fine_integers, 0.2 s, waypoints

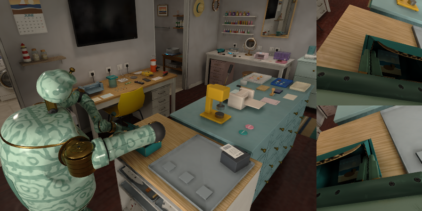R 509 -40 110, 87 0 -49, -3 -100 -5, 2. L 503 149 114, 88 1 -48, 3 -100 3, 2. Base. Camera -107 -844 844, 60 67 -44, 73 -68 -3
50919,-4024,10971,-26864,734,-15661,177,50253,14893,11411,26932,696,15934,180,0,0,0

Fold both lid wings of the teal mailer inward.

50494,-3823,9359,-25640,508,-17603,0,49612,14586,9805,25552,556,17646,2,-2,5,1
